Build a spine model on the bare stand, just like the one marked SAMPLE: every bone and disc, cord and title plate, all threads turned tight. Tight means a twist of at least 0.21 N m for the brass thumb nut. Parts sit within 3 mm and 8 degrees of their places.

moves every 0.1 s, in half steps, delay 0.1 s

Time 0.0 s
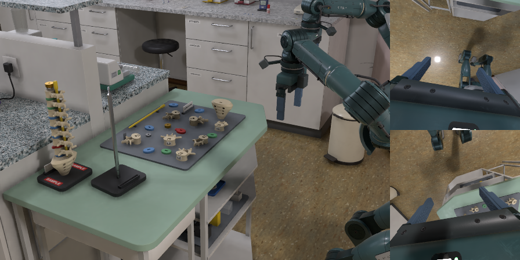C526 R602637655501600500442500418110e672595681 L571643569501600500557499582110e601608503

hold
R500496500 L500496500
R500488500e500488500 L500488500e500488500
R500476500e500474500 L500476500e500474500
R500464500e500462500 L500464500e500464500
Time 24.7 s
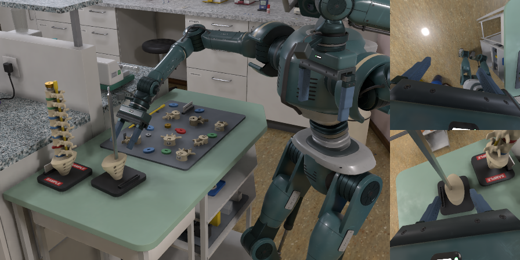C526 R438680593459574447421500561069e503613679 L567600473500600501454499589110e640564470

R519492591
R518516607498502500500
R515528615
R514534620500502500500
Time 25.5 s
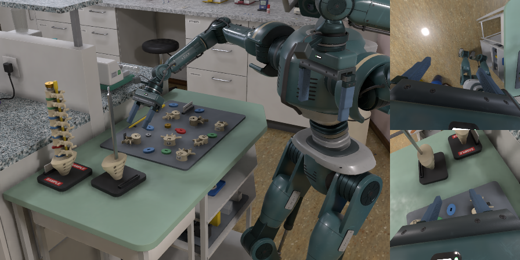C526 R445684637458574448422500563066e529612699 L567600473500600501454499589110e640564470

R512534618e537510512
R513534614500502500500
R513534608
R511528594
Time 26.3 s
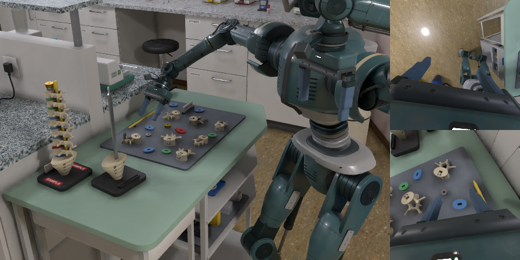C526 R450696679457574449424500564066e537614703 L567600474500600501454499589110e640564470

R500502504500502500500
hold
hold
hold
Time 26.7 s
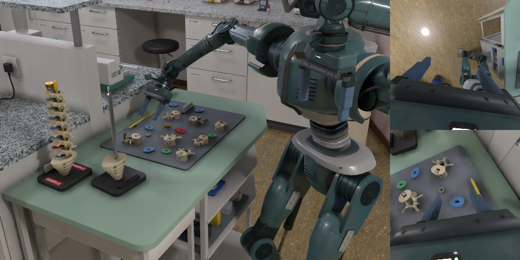C526 R450696681456574449424500565066e536614703 L567600473500600501454499589110e640565470

R500514500500500500497
R500526498500500500492
R500536496500502500500e471496491
R498540496e465496486
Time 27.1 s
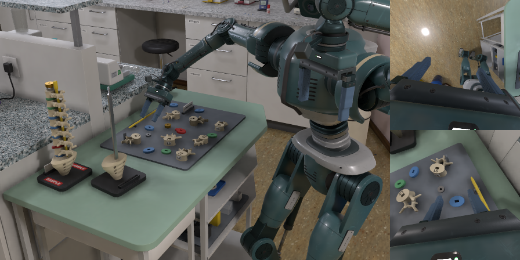C526 R450699681456574449424500565058e535614702 L567600473500600501454499589110e640565470

R500538498e469500486
R500526498e479502489
R500516500
R500512500
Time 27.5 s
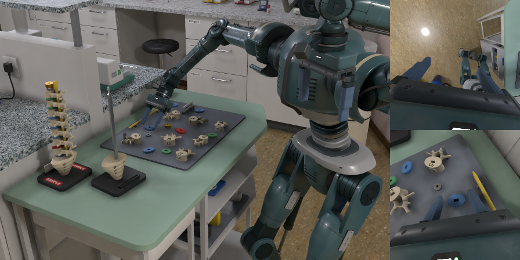C526 R450706680456574449425500566058e528614699 L567600473500600501454499589110e640565470

hold
hold
hold
R500500500500500500484
hold
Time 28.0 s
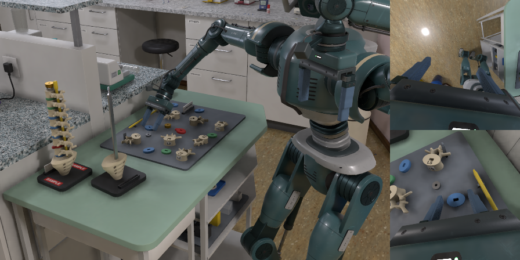C526 R450708680456574449425500566058e527614698 L567600474500600501454499589110e640565470

hold
hold
hold
hold
R500500500500500500497
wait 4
R498482500
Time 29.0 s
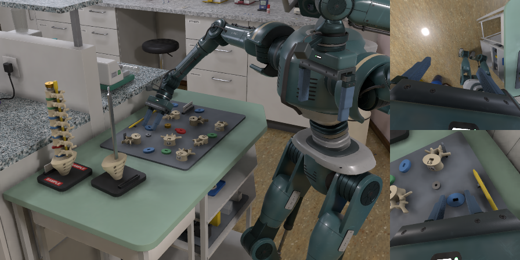C526 R450708680456574449425500566045e527614698 L567600473500600501454499589110e640565470

R496464498502502500500
R484448486500508500500
R467440472500516500500
R447434457500524500500
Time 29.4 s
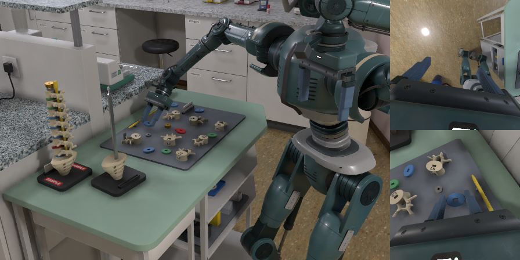C526 R449701679455574451426500567045e532613701 L567600474500600501454499589110e640565470

R432432448500530500500
R428436443500532500500
R430442445500530500500
R432444448498530500500
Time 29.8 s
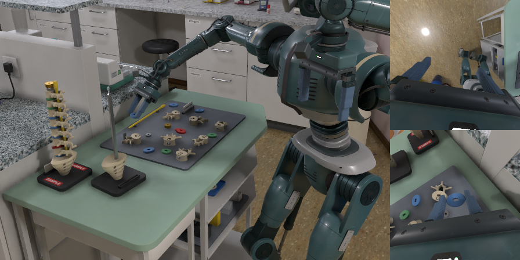C526 R435687668446574461441499581045e531610700 L567600473500600501454499589110e640565470

R432442448498530500500
R432440446500532500500
R428436443500534500500
R433434440500536500500
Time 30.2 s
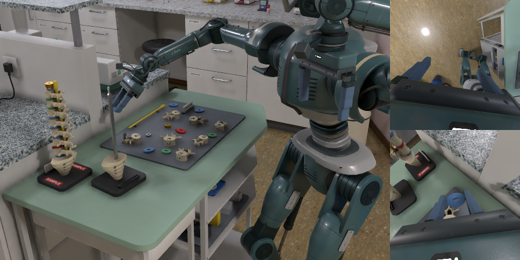C526 R421675657439574473460500592045e523612696 L567600474500600501454499589110e640565470

R447432435500538500500
R468432432500536500500
R492430429500536500500
R515428425500536500500
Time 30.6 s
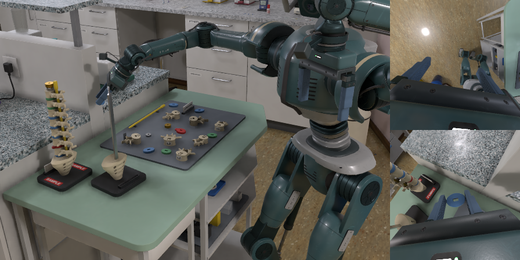C526 R410661642434574490485500599045e511614687 L567600474500600501454499589110e640565470

R534426419500536500500
R544428421500536500500
R546430421500534500500
R548430417500534500500
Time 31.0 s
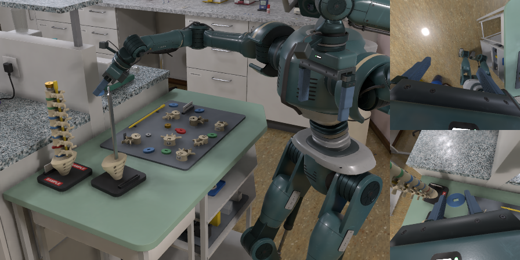C526 R415645626433574508511500599045e502612678 L567600473500600501454499589110e640565470

R548430417500536498500e453468420
R544432417500536498500
R533438411500536498500
R519454408500534498500e466454381
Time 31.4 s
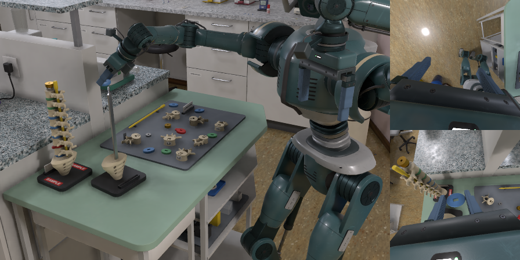C526 R425629608437574524537500593045e492606661 L567600474500600501454499589110e640565470

R503468408500530498500e480438381
R491478420500526500500e493444392
R489486442500518502500e498470417
R492494467500510500500e500488450
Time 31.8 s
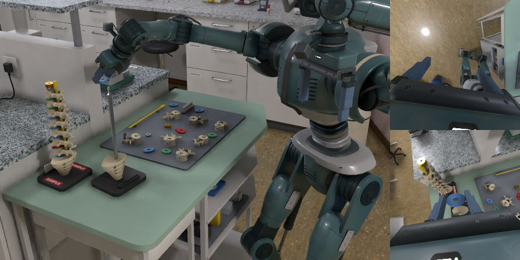C526 R427622589445574538557500582045e488595636 L567600473500600501454499589110e640565470

R495498487
hold
R500500500
hold
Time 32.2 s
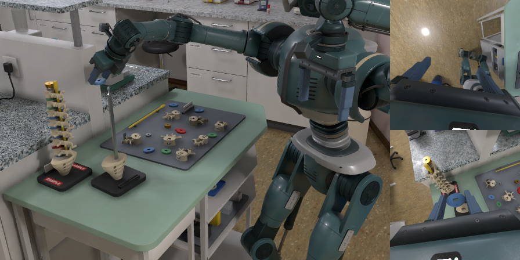C526 R426621585447574541561500579045e488593629 L567600474500600501454499589110e640564470

hold
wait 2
R514502498e502492504
R529502497e505484513
R532502498500502502500e505484513
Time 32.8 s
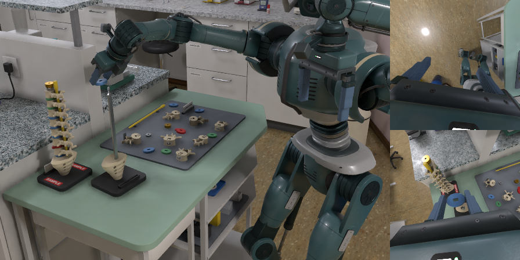C526 R428621584447574541560500580045e488593630 L567600473500600501454499589110e640564470

R527506497e503490508
R514510498e502492504
R504512498500500498500e502494502
R500512500e502494500
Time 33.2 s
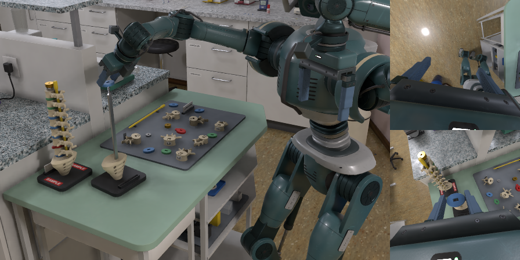C526 R433623584447574541561500579045e488590632 L567600473500600501454499589110e640564470

R500512500e502494500
hold
hold
hold
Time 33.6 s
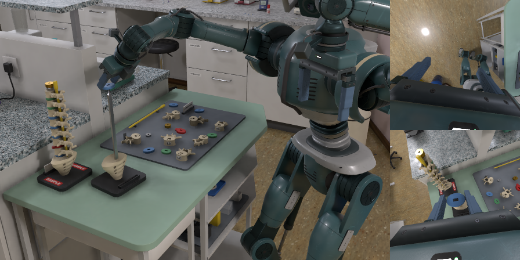C526 R432624584447574541561500579045e489589632 L567600473500600501454499589110e640565470

R500512500
R500528500
R500548500
R498564500
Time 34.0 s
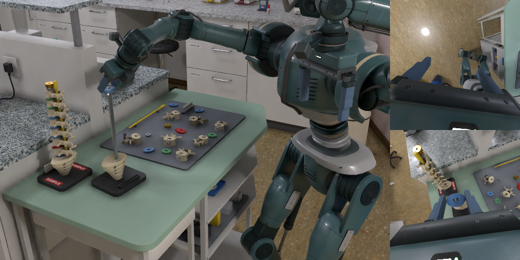C526 R433628584447574541561500579045e488590632 L567600473500600501454499589110e640565470

R498582500
R500594500
R498602500
R498602500
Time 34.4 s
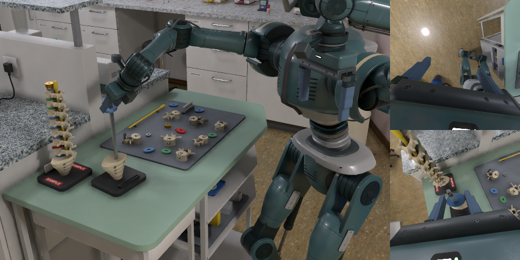C526 R433646584447574541561500579045e487598633 L567600474500600501454499589110e640565470

R498602500
R498602498
R498602498
R498600498e500540482
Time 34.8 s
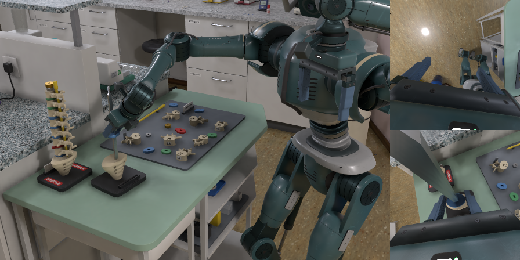C526 R433668584447574541561500579045e486608631 L567600474500600501454499589110e640565470

R498584498e502536484
R498566498e502530486
R498544498
R498522498
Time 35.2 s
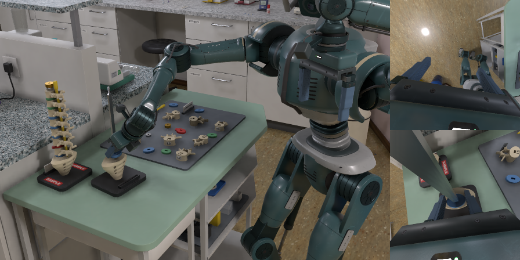C526 R433685584447574541561499579045e486616628 L567600474500600501454499589110e640564470

hold
R498502498
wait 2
R500502498
R498504498
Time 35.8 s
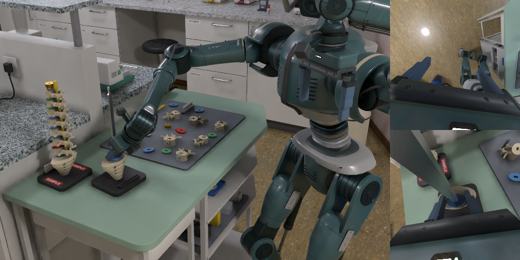C526 R433687584447574541561500579045e486618627 L567600474500600501454499589110e640565470

hold
R498502498
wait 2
R498502498500500500514
hold
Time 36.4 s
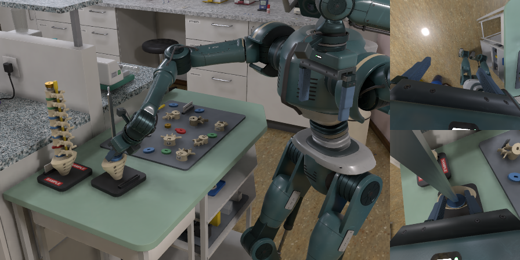C526 R433687584447574541561499579045e486618627 L568600474500600501454499589110e640565470

hold
hold
R509494493
R524482483
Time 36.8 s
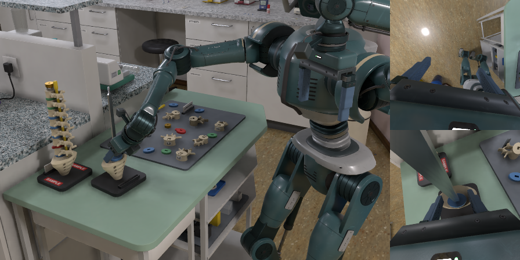C526 R432687584447574541561500579059e486618627 L567600473500600501454499589110e640565470

R543468475500496500505
R561456475500488500500
R565454494500480500507
R560462523500470500500
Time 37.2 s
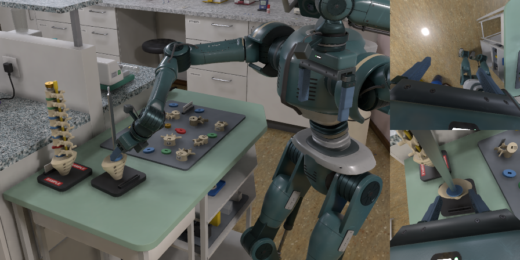C526 R441681579445574539558500582064e486615628 L567600473500600501454499589110e640565470

R537484559500464500500
R510510590500460500500
R491528608500460498500
R485532613500460498500e554498641
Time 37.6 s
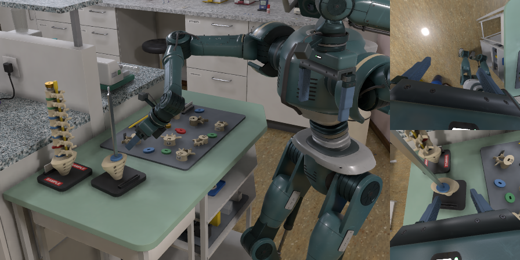C526 R449677590437574524535500594071e488611648 L567600473500600501454499589110e640565470

R485532613500460500500e569498633
R485532613500460500500
R485532613500460500500
R485534613500460500500
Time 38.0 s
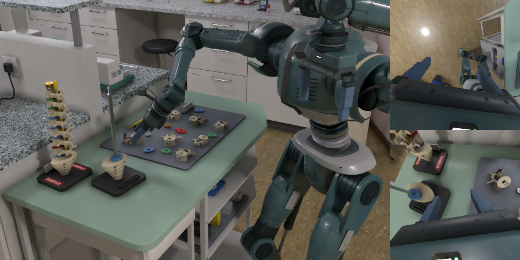C526 R445684615433574504506500600071e502611678 L567600473500600501454499589110e640565470

R485534611500462500500
R487532609500462500500
R486528597500464500500
R489522579500470500500
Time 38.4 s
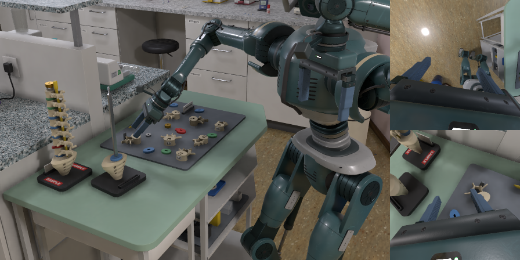C526 R442691639435575485477500597071e522613695 L567600474500600501454499589110e640565470

R491514559500478500500
R494508536500486502500
R496504520
R497502508
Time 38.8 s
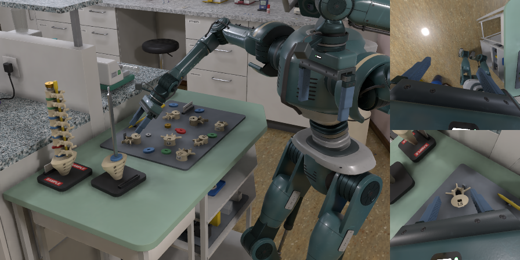C526 R440695652438574474461500592071e528613699 L567600474500600501454499589110e640565470

R500500502500498500500
hold
hold
hold
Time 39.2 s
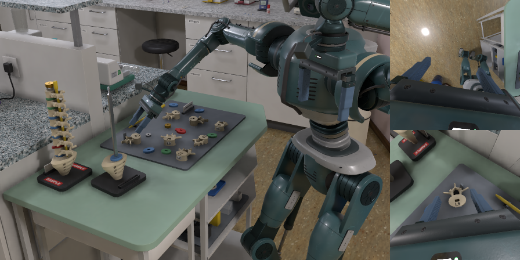C526 R440695653439574473460500592071e529613699 L567600473500600501454499589110e640564470

R500514498500500500497
R500526498500500500492
R500538500
R500540502
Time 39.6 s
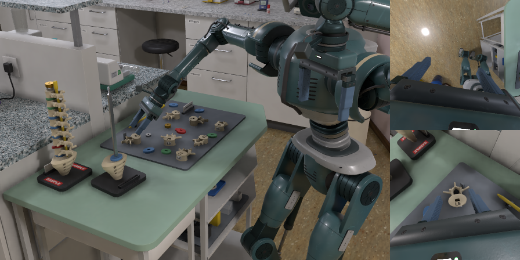C526 R440698653439574473460500592063e527613698 L567600473500600501454499589110e640564470

R500534502
R500526500
R500518500
R500512500
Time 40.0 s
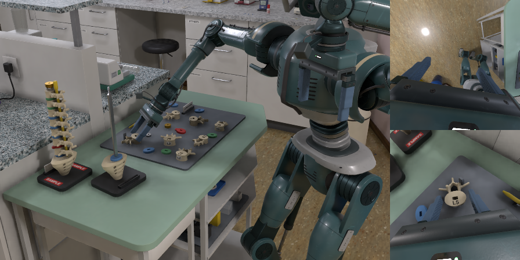C526 R440705653439574473460500592063e523614696 L567600474500600501454499589110e640564470

hold
hold
hold
R500500500502500500484
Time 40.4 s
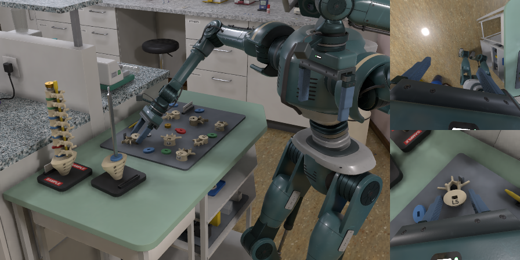C526 R440707653439574473460500592063e522614695 L567600473500600501454499589110e640564470

hold
R502500500500500500500
hold
R500500500
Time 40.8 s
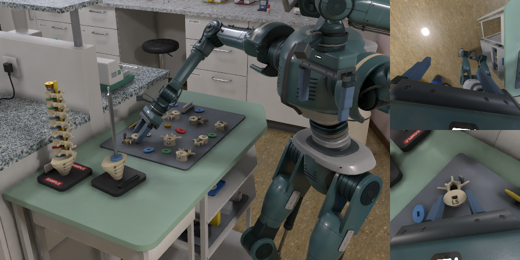C526 R440707653439574473460500592050e522614695 L567600473500600501454499589110e640564470

hold
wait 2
R498480500500502500500
R496460496
R490440485500508500500
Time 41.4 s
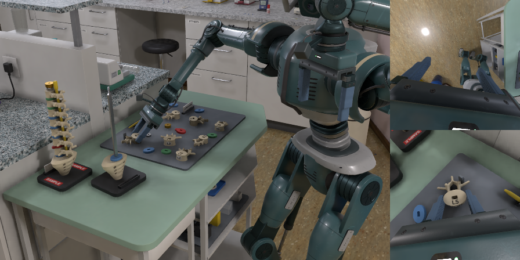C526 R440705653438574474461500592050e522614696 L567600474500600501454499589110e640565470

R475426469500514500500
R459416453500522500500
R448410444500528500500
R445406439500532500500
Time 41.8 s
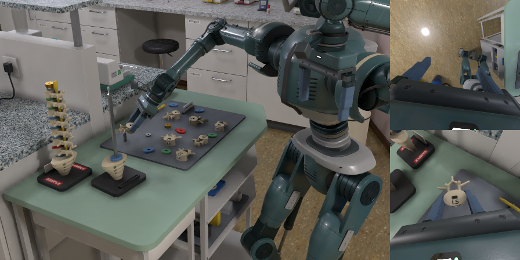C526 R435690647436574480470500595050e524613697 L567600474500600501454499589110e640564470

R447406437500532500500
R449404436500534500500
R459406437500534500500
R476404435500532500500
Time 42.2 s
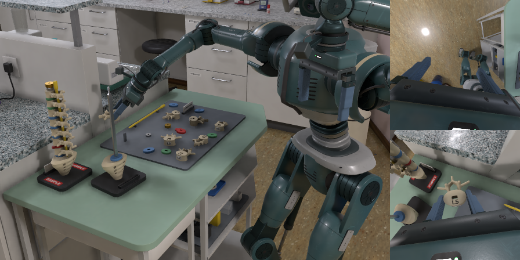C526 R424670634434575496494500600050e512610688 L567600474500600501454499589110e640564470

R490404434500532500500e447464437
R508402434500534500500
R520400434500534502500
R530400433500532500500
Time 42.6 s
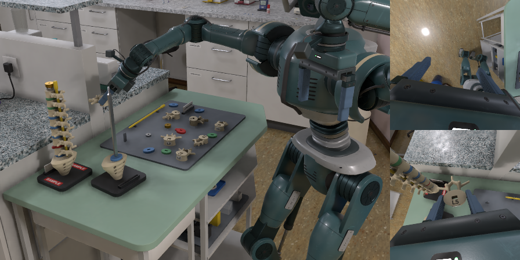C526 R421650619434575512518500598050e500604675 L567600474500600501454499589110e640564470

R530402433502532500500
R525410426502532500500
R518424420500532500500e471450392
R504446412500532500500
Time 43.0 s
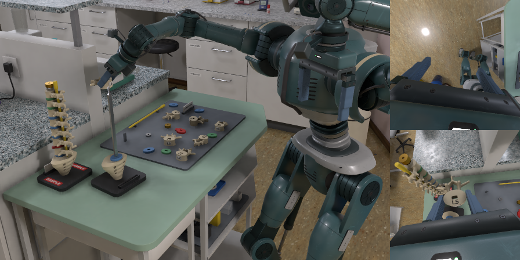C526 R427629604439574528541500591050e493595658 L567600474500600501454500589110e640564470

R492464412500528500500
R490482430500520500500
R491492455500512500500
R494496479
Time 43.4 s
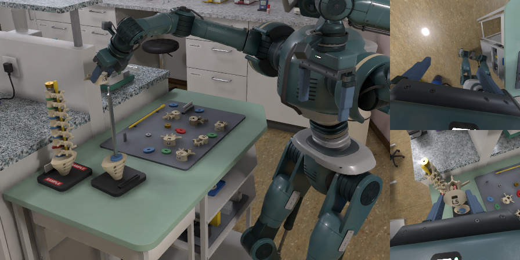C526 R427620587446574539559500581050e489588633 L567600473500600501454499589110e640564470

hold
R500500500
hold
hold
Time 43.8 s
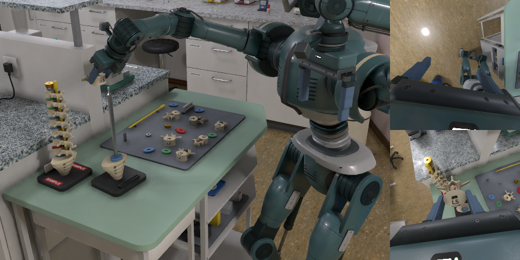C526 R426620584447574541560500580050e489588629 L567600474500600501454499589110e640565470

hold
hold
R514502500
R530502498
R535502496500498500500
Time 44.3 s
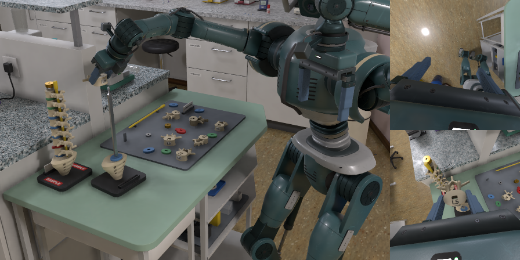C526 R428620584447574540560500580050e489588630 L567600473500600501454499589110e640565470

R527506497e503490510
R514510498e504488504
R506512499e504492502
R500514500e502498502
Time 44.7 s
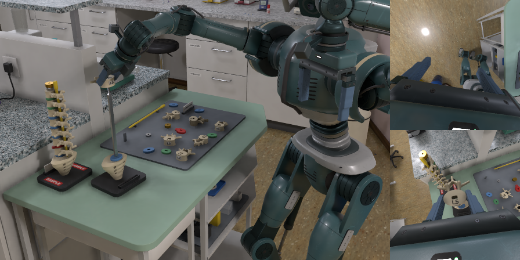C526 R433622584446574540560500580050e489587632 L567600474500600501454499589110e640564470

R500512500
hold
R500502500
hold
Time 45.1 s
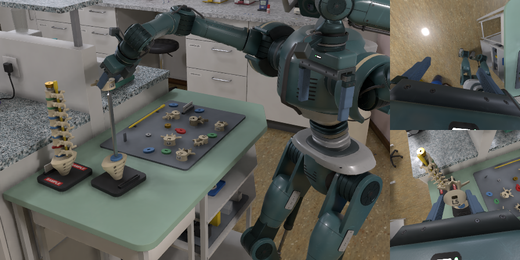C526 R433624584447574540560500580050e490586632 L567600473500600501454499589110e640565470

hold
R500512500
R500526500
R500544500
R500560500
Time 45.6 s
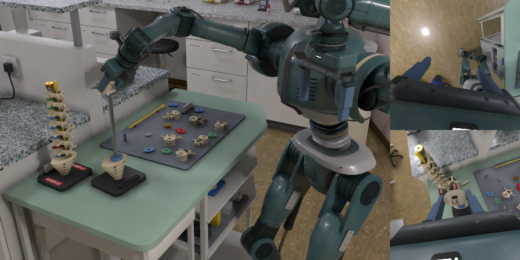C526 R433627583446574540560500580050e489588632 L567600473500600501454499589110e640565470

R500578500
R498592500
R498598500
R498598500
